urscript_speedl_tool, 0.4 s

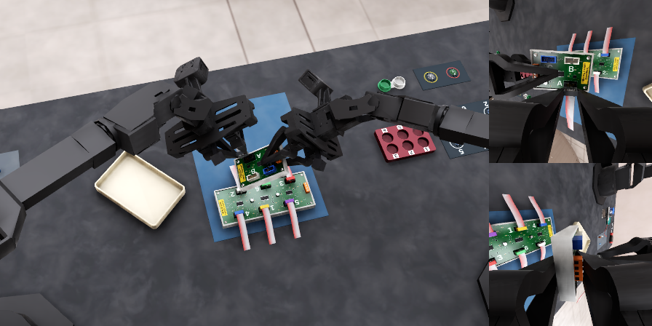R 79 801 424, -75 64 -15, -63 -77 -12, 16. L 24 778 430, 51 85 9, -84 52 -16, 16. Camera 959, 4 89 46, 100 -4 0

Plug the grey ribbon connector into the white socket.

speedl(in_tool([-0.001, -0.001, -0.001, 0.00, 0.00, 0.00]), a=5) # right
rq_move(210) # right
speedl(in_tool([-0.001, 0.000, -0.021, -0.02, -0.02, 0.01]), a=5) # left
rq_move(209) # left
